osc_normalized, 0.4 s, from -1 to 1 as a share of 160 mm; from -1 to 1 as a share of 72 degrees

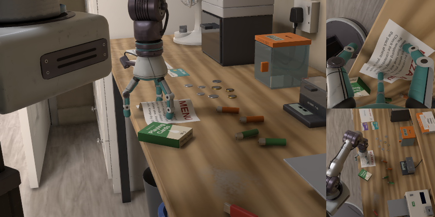R 465 90 12, 0 0 -100, 74 -67 0, 96, tips 0 -57 124, 47 27 123, -45 26 123. Camera -310 -464 352, 78 53 -34, 55 -84 -4

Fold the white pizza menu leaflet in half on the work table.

[0.014, -0.011, 0.015, 0.000, 0.000, 0.000, -0.21, 0.000, 0.097, -0.006, -0.029, -0.017, 0.002, 0.035, -0.017, 0.001]
